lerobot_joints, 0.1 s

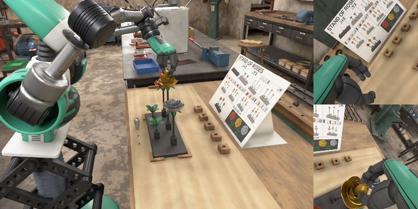R joints 149 4 -113 83 108 -100 119, 497 8 295, 1 1 -100, 60 -80 0, 16, tips 15 31 124, 24 62 126, 6 62 124, -10 43 56, -22 42 51. L joints 133 75 -109 102 99 -63 3, 550 319 215, 0 0 -100, -91 41 0, 30, tips 15 -24 124, 23 -69 125, 6 -69 125, -10 -40 66, -21 -39 60. Torso joints 189. Base. Camera 360 -895 598, 9 89 -44, 99 -12 -4
{"right_j1.pos": 148.9, "right_j2.pos": 3.6, "right_j3.pos": -112.8, "right_j4.pos": 83.5, "right_j5.pos": 107.6, "right_j6.pos": -100.2, "right_j7.pos": 118.6, "right_grip.pos": 16, "right_thumb_x.pos": 15.3, "right_thumb_y.pos": 31.3, "right_thumb_z.pos": 124.1, "right_index_x.pos": 23.6, "right_index_y.pos": 62.2, "right_index_z.pos": 125.5, "right_middle_x.pos": 6.1, "right_middle_y.pos": 61.7, "right_middle_z.pos": 124.4, "right_ring_x.pos": -9.9, "right_ring_y.pos": 42.8, "right_ring_z.pos": 56.0, "right_little_x.pos": -22.0, "right_little_y.pos": 41.9, "right_little_z.pos": 51.0, "left_j1.pos": 133.5, "left_j2.pos": 74.6, "left_j3.pos": -109.5, "left_j4.pos": 101.9, "left_j5.pos": 98.7, "left_j6.pos": -62.7, "left_j7.pos": 3.1, "left_grip.pos": 32, "left_thumb_x.pos": 15.3, "left_thumb_y.pos": -24.0, "left_thumb_z.pos": 124.1, "left_index_x.pos": 23.1, "left_index_y.pos": -69.4, "left_index_z.pos": 125.3, "left_middle_x.pos": 6.2, "left_middle_y.pos": -69.3, "left_middle_z.pos": 124.8, "left_ring_x.pos": -9.8, "left_ring_y.pos": -40.0, "left_ring_z.pos": 65.8, "left_little_x.pos": -21.1, "left_little_y.pos": -38.8, "left_little_z.pos": 59.7, "t1.pos": 188.9, "forward.pos": 0.0, "left.pos": 0.0, "turn_left.pos": 0.0}

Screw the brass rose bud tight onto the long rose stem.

{"right_j1.pos": 144.0, "right_j2.pos": -4.6, "right_j3.pos": -114.3, "right_j4.pos": 67.8, "right_j5.pos": 114.5, "right_j6.pos": -114.0, "right_j7.pos": 135.6, "right_grip.pos": 1, "right_thumb_x.pos": 18.0, "right_thumb_y.pos": 47.4, "right_thumb_z.pos": 119.0, "right_index_x.pos": 22.1, "right_index_y.pos": 51.9, "right_index_z.pos": 121.8, "right_middle_x.pos": 6.1, "right_middle_y.pos": 55.7, "right_middle_z.pos": 122.4, "right_ring_x.pos": -10.0, "right_ring_y.pos": 42.3, "right_ring_z.pos": 56.1, "right_little_x.pos": -21.6, "right_little_y.pos": 42.0, "right_little_z.pos": 51.1, "left_j1.pos": 133.5, "left_j2.pos": 74.5, "left_j3.pos": -109.4, "left_j4.pos": 101.9, "left_j5.pos": 98.7, "left_j6.pos": -62.7, "left_j7.pos": 3.1, "left_grip.pos": 32, "left_thumb_x.pos": 15.2, "left_thumb_y.pos": -24.1, "left_thumb_z.pos": 124.0, "left_index_x.pos": 23.0, "left_index_y.pos": -68.7, "left_index_z.pos": 124.7, "left_middle_x.pos": 6.2, "left_middle_y.pos": -69.4, "left_middle_z.pos": 124.8, "left_ring_x.pos": -9.8, "left_ring_y.pos": -40.1, "left_ring_z.pos": 66.0, "left_little_x.pos": -20.8, "left_little_y.pos": -38.8, "left_little_z.pos": 59.7, "t1.pos": 188.4, "forward.pos": -0.1, "left.pos": 0.0, "turn_left.pos": 0.0}
